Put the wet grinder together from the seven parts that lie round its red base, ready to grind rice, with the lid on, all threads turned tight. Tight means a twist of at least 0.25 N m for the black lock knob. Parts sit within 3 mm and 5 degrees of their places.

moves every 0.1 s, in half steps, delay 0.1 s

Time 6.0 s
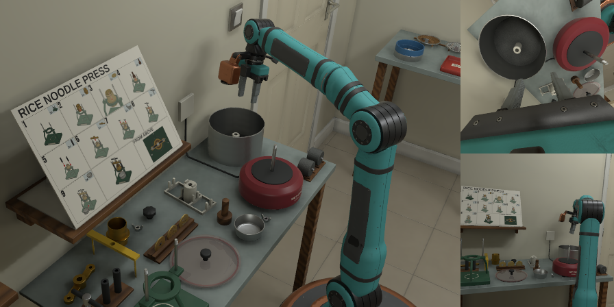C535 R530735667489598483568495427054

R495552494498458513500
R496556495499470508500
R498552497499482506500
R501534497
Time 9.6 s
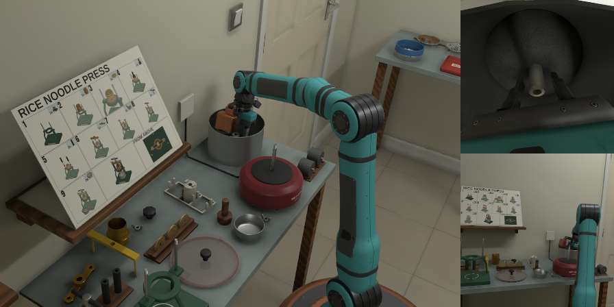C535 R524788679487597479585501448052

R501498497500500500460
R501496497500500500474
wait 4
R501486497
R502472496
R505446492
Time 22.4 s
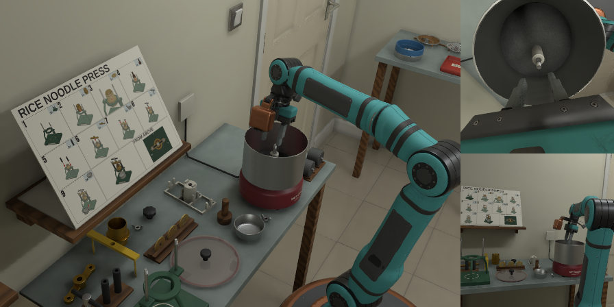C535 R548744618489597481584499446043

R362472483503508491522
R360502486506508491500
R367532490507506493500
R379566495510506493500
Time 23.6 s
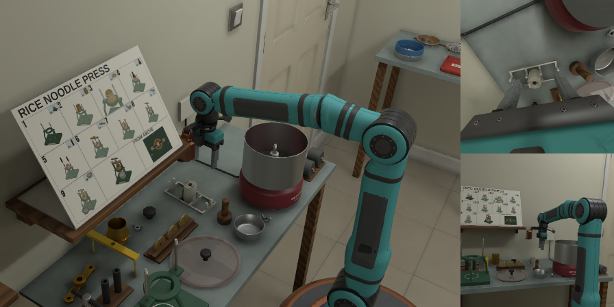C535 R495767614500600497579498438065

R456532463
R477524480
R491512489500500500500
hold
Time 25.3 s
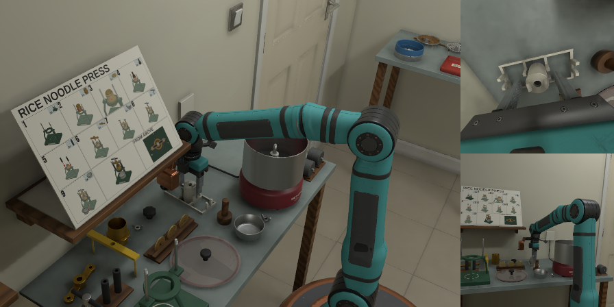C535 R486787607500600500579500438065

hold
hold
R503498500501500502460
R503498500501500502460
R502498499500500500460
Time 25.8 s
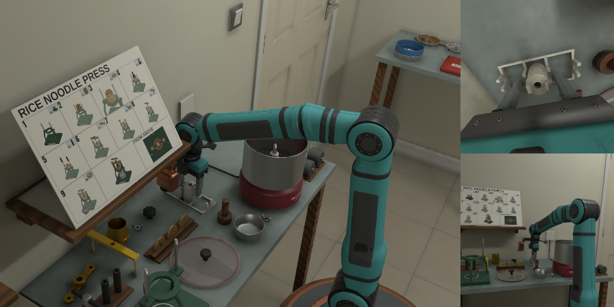C535 R486788607500600500579500438065

R502498499500500500460
R502498499500500500490
R502498499500500500490
R502498499500500500490
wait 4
R503484500
R504468502500502500500
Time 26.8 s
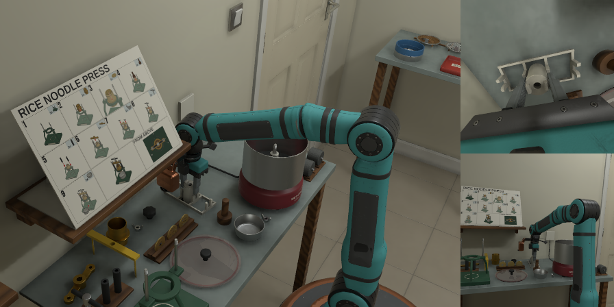C535 R486788607499600500579501438042

R513440510500508500500
R526418520498516501500
R546404535497530500500
R561398545497540500500
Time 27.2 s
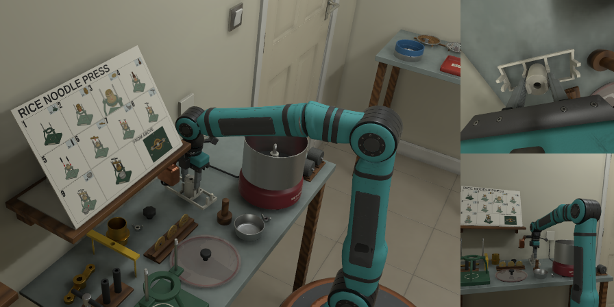C535 R487781609500600500577500436042

R568396546499548499500
R568396542499550499500
R563392531500552497500
R558388523500552497500
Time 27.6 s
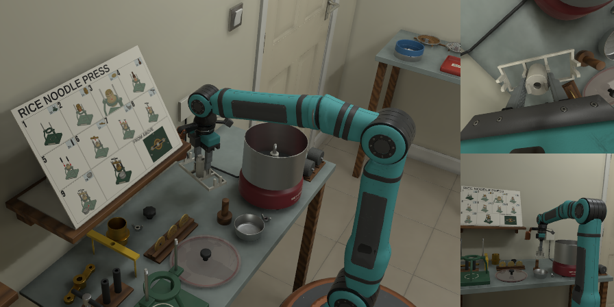C535 R497765616499600498560499420042

R552382514501552498500
R553378508501552498500
R553380504500552500500
R557384502500552500500
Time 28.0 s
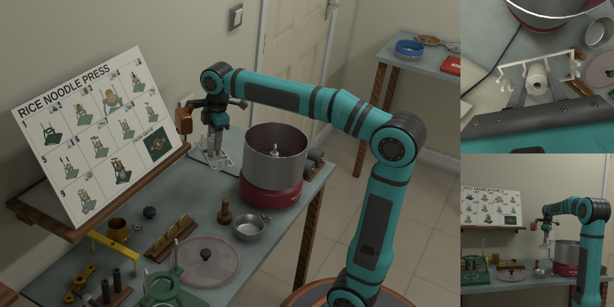C535 R505747619500600498534498406042

R564396502502552501500
R575410503502552498500
R588430504502550498500
R600448504502550498500
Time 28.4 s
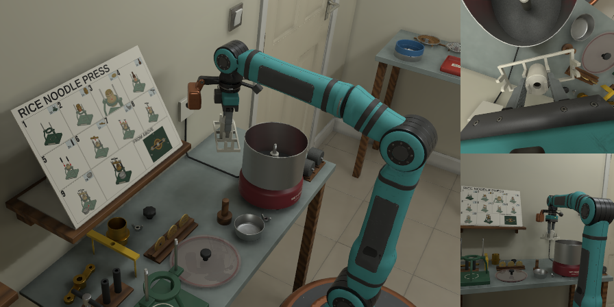C535 R515731619499600499506499400042

R610466505502552498500
R617476503502552498500
R618486505500552500500
R618496504500550500500
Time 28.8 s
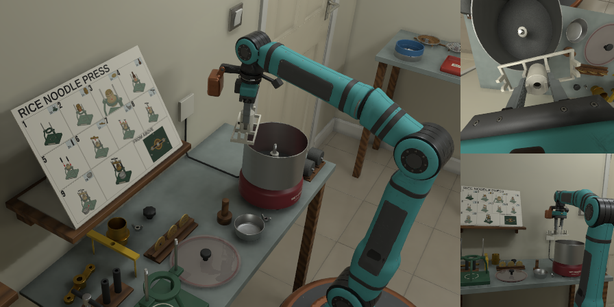C535 R531724620500600500478500402042

R610512504502546499500
R596528504502540499500
R567542502502528499500
R541544501500518500500
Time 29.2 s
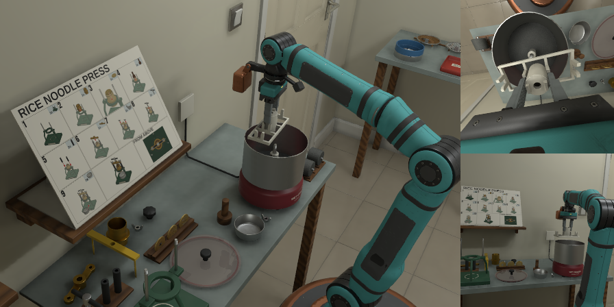C535 R548725621500600500453500412042

R519534501
R509518499
hold
hold
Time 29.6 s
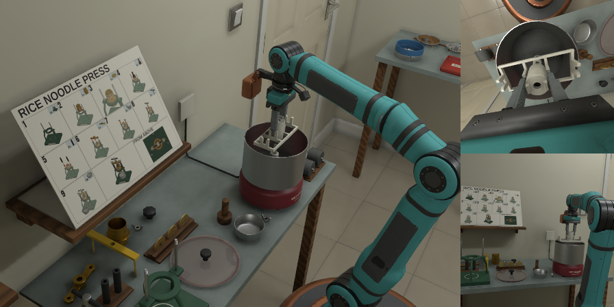C535 R553731621500600500446500416042

hold
R501508497502498499500
R501520497
R501532497503498498500
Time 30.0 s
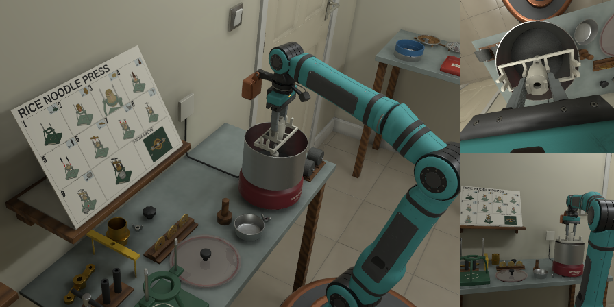C535 R553732621500600500447500415042

R501540497502498499500
R501542497
R502544499
R503552498
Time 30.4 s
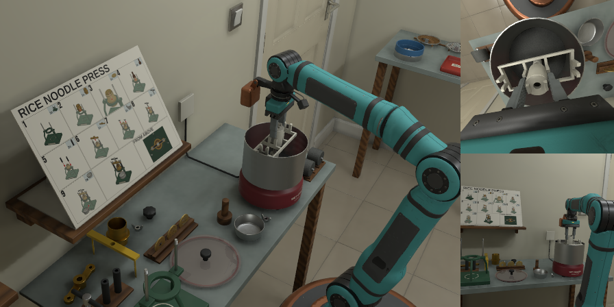C535 R553739621501600501448501415042

R502560499
R502572499
R502578499
R502574499
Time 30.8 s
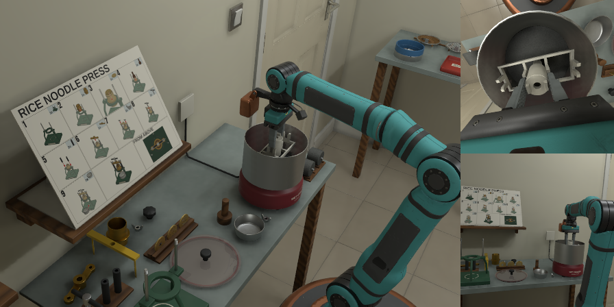C535 R553749621501600501448501415042

R502562499
R502546499
R502532499
hold
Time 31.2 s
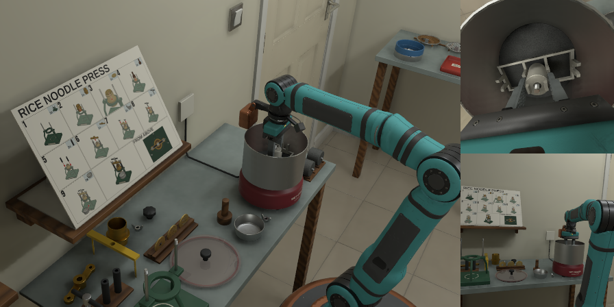C535 R553759621501600501448501415042

R502508499
hold
hold
R502498499
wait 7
R502498499500500500514
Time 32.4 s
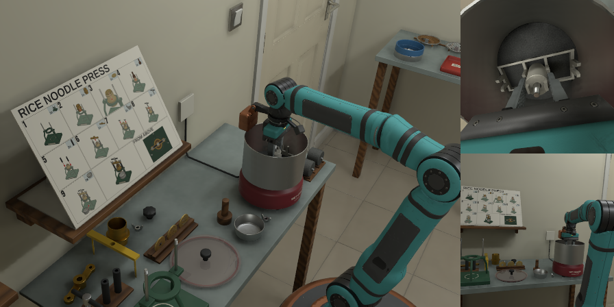C535 R553760621501600501448501415042

hold
hold
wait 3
R502484499
R502466499
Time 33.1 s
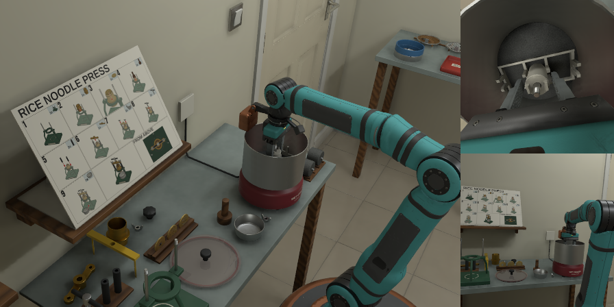C535 R553760621501600501448501415056

R506436501
R513414506498500501500
R533404520497500502500
R553408538495500503500
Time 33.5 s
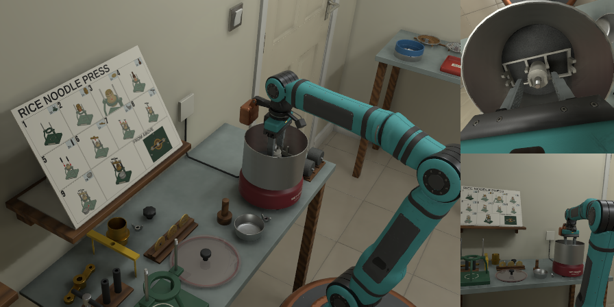C535 R554753621500600501448501415056

R577424556493498504500
R592440570490498504514
R603462577490498503500
R606482583490500503500
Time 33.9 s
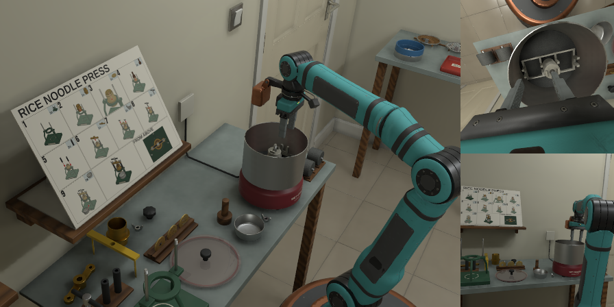C535 R564740629498600497448497414062

R602508581491500505500
R594532574491500505500
R578566563493500504500
R559592551495500503500
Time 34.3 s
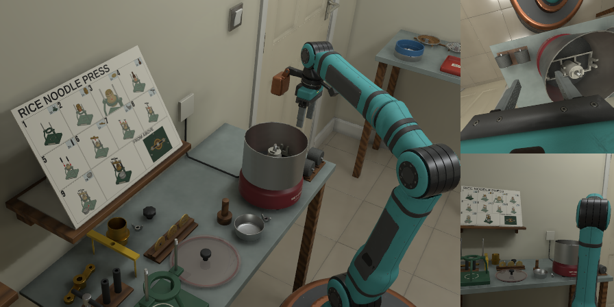C535 R579739642495600492449490415070

R539616537496502500500
R523628526497502502500
R510632513
R505626504
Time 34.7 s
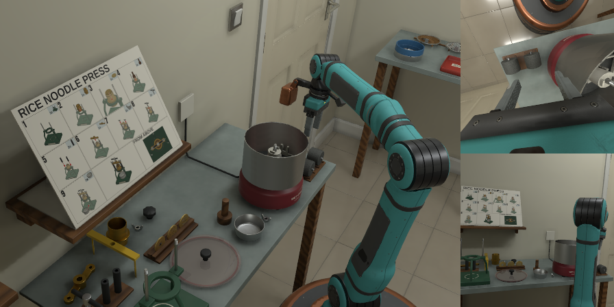C535 R587755649493599488448487415070

R499602498
R500574496
R500542496
R500520496
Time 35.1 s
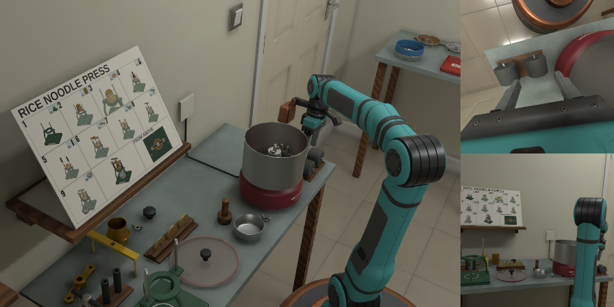C535 R587773650493599488448486416070

hold
hold
hold
R501510497
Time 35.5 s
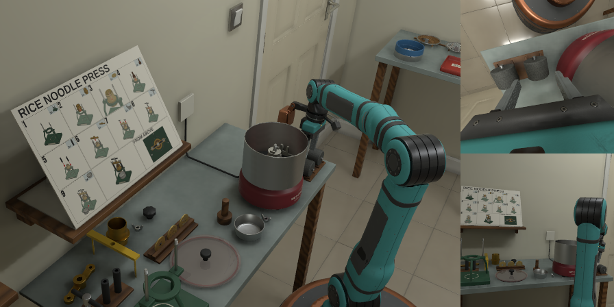C535 R587776650493599488448486416070

R500524496
R497542495
R496552493
R495554491500502500500
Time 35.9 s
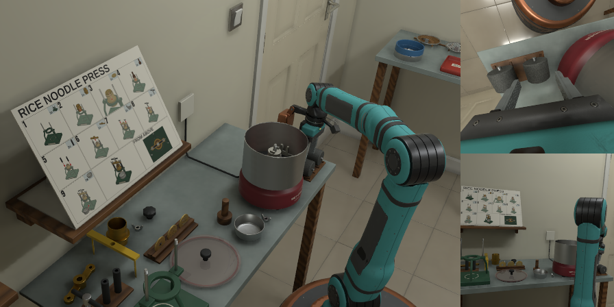C535 R586780649493599488448486416070

R496550490
R498540492
R499530494
R500518496
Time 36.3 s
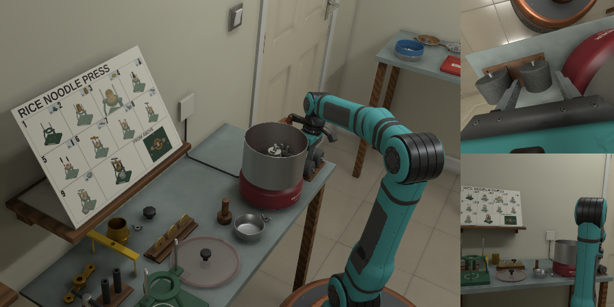C535 R586788648493599488447486416070

R501508497
hold
hold
R502498499500500500460
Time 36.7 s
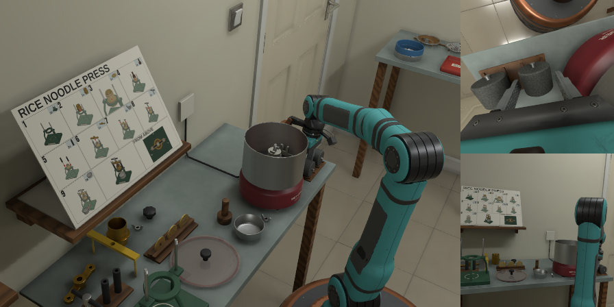C535 R586790648493599488447486416070

R502498499500500500460
R502498499500500500460
R501498497500500500490
R501498497500500500490
R501498497500500500490
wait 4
R502486499
R503472501
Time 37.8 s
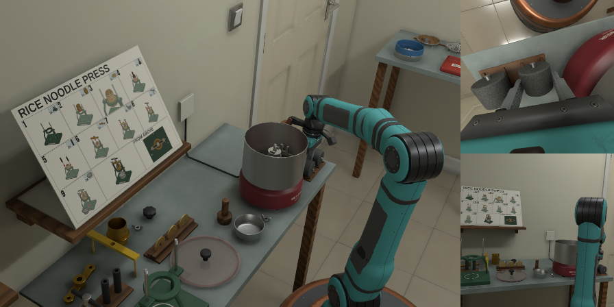C535 R586790648493599488447486416057

R506442506501496502500
R508416509501492502500
R507390512502482503500
R506374510502470503500
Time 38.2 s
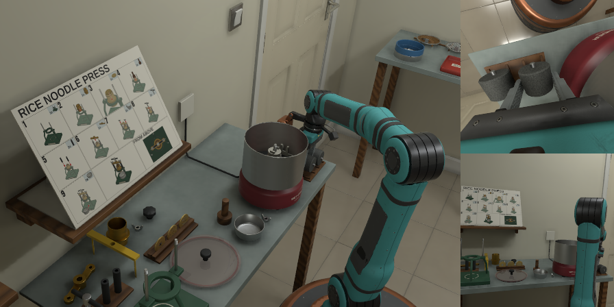C535 R586786649492599488448486416057

R500374504504460502500
R495380498504454503500
R488392492505452502500
R484398491505452502500
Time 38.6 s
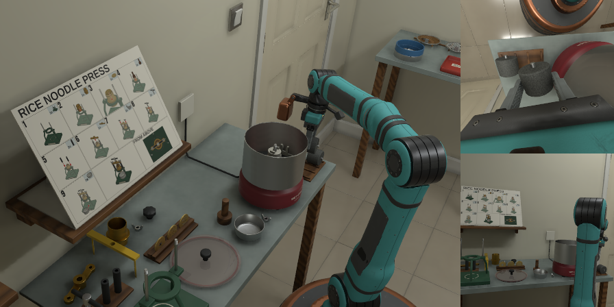C535 R586765650493599489466487407057

R484404488505452503500
R483408487507450503500
R482414487507450503500
R481418486506450502500
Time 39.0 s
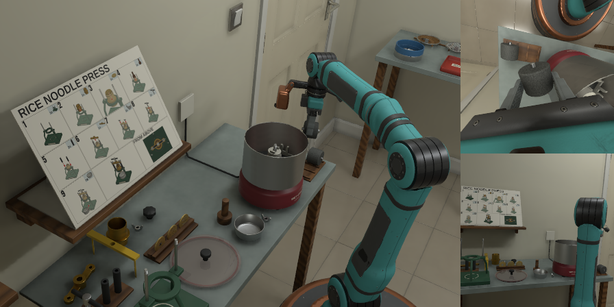C535 R584750649495599490492489401057

R478424484506450502500
R475432481506450500500
R471440478506452501500
R467452473504452501500
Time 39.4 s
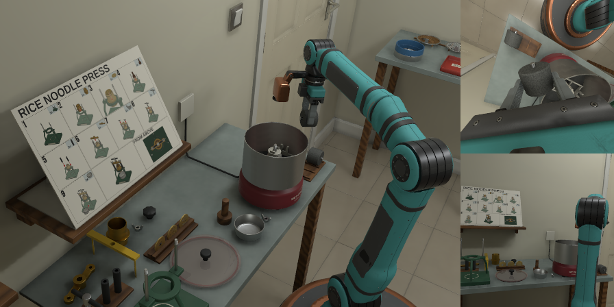C535 R581739647496600492516493402057

R463462469504452501500
R459474465504450501500
R457482462506450500500
R454490461506450501500
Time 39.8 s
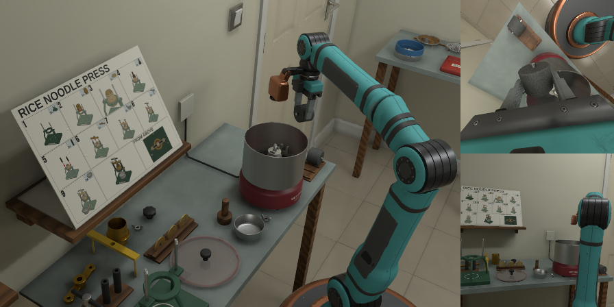C535 R575732643498600494542495409057

R453494462506450501500
R451500461504450501500
R453508463504450501500
R456522462504452498500
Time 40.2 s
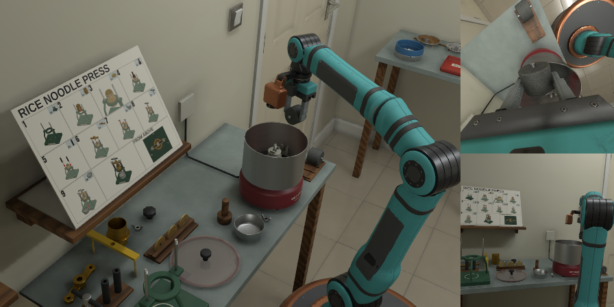C535 R568731638499600497565498424057

R463544469504460499500
R472564476504470499500
R485570486
R493560493
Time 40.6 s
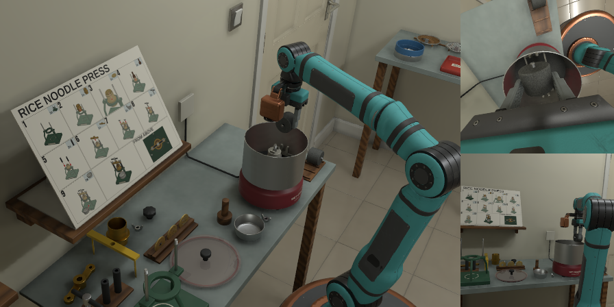C535 R560737632500600499583499444057

R500538496
R501518497
hold
hold
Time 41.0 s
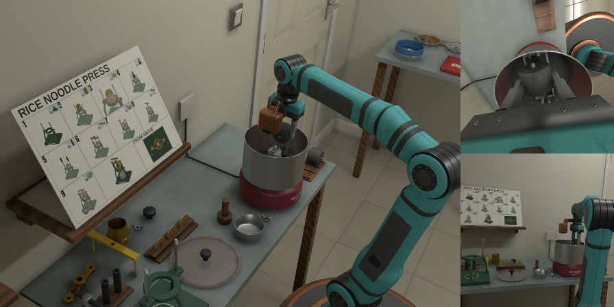C535 R559746631500600500585500447057

hold
R502508499
R503520501
R503544501
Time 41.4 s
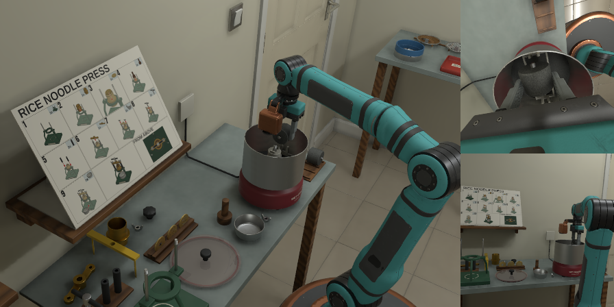C535 R559747631500600500585500447057

R502560499
R502572499
R502574499
R502562499
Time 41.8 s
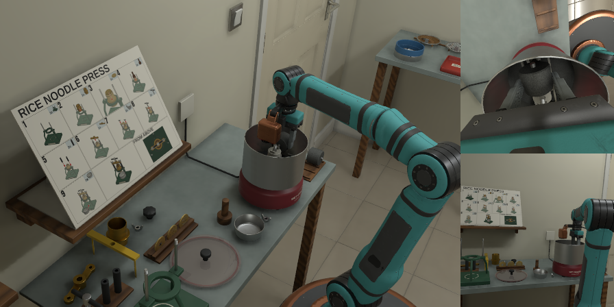C535 R559755631500600500585500447057

R502548499
R501532497
R501524497
hold
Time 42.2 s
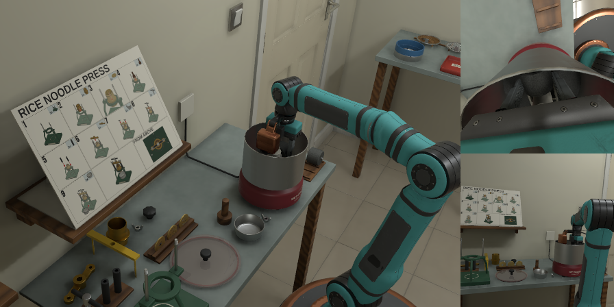C535 R560764631500600500585500447057

R502506499
hold
hold
R502500499500500500510
R502500499500500500505
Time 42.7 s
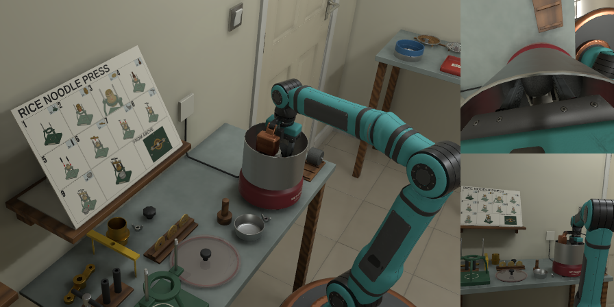C535 R559766631500600500585500447057

hold
hold
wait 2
R502480499
R503458498
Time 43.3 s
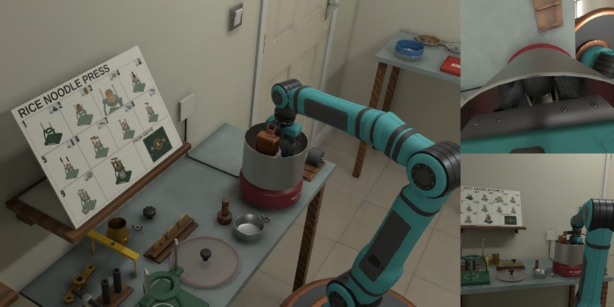C535 R559767631500600500585500447062

R506424499500506500500
R511398498501512502500
R518382503503526501500
R530384506503536501500
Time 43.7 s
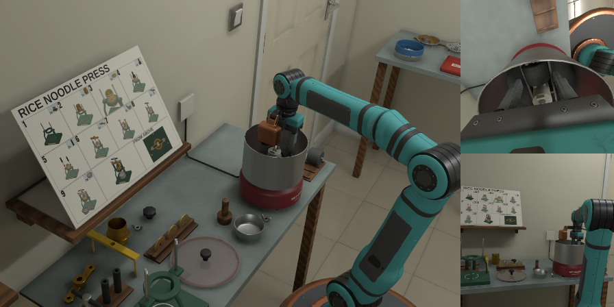C535 R560755631500600500583500444062

R540402516504546499500
R549422523504548499500
R553448533504550499500
R557466539504550499500
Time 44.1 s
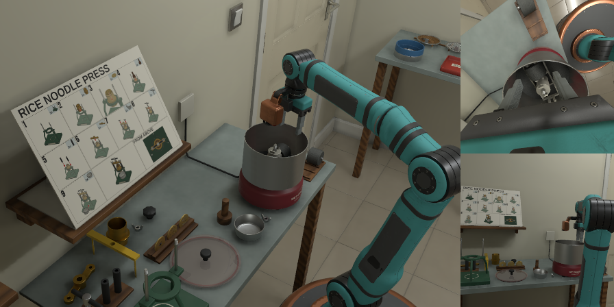C535 R566740634500600502567502426062

R559486545504552498500
R559500548505550496508
R554514549505550496500
R551526545505550498500
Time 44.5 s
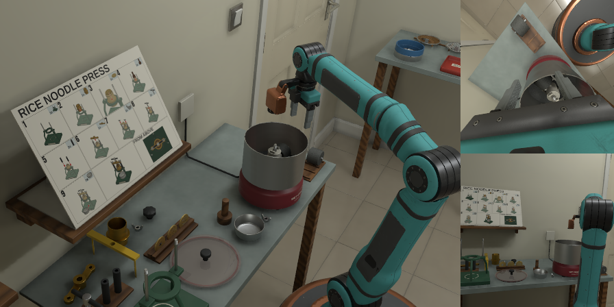C535 R575738641502600504544503410070

R546534543507550499500
R542540541506550500500
R539544538506550500500
R535548538508550502500
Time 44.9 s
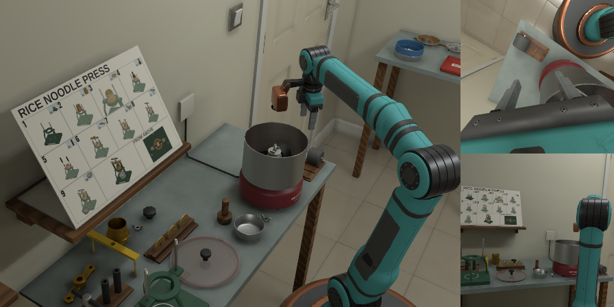C535 R582743648504600506518505402070

R535552536508550501500
R533554535508550501500
R534554532508550502500
R532556532508550501500
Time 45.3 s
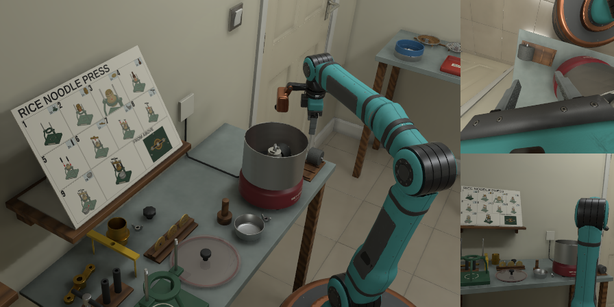C535 R587752654505600508490509401070

R533560532508550503500
R531566532509550502500
R530576533507546502500
R530582530507542502500
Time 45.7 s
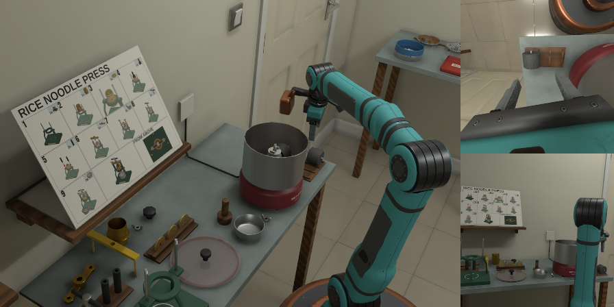C535 R592762660506599511463512408070

R523576523505530502500
R516564514
R508540507503508501500
hold
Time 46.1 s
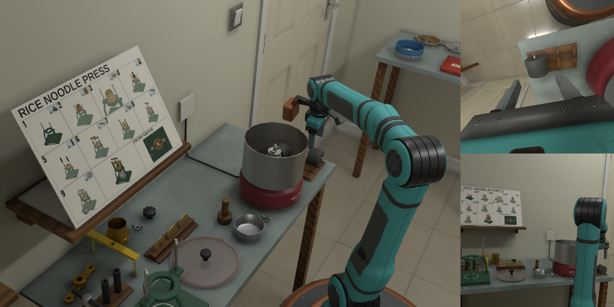C535 R596774664507599512449514415070

hold
hold
hold
R502510499
R501524502
